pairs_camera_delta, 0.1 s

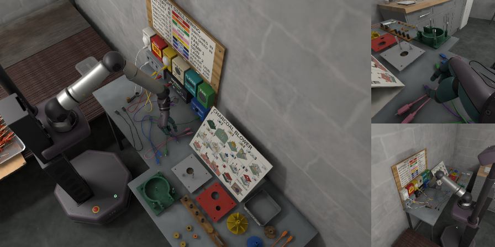R -66 52 1784, 52 67 53, -52 74 -43, 10, tips 15 29 124, 15 64 125, 6 43 74, -10 40 66, -21 39 59. Base. Camera 1634, 1 -50 -87

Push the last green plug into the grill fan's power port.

position x=-18 y=+15 z=-3 rotation rx=-0.2 ry=+6.2 rz=+10.9 grip=+1 thumb thumb_x=+0 thumb_y=+0 thumb_z=+0 index index_x=-1 index_y=+0 index_z=+0 middle middle_x=+0 middle_y=+0 middle_z=+0 ring ring_x=+0 ring_y=+0 ring_z=+0 little little_x=+0 little_y=+0 little_z=+0 | base forward=+0 left=+0 turn_left=+0.0
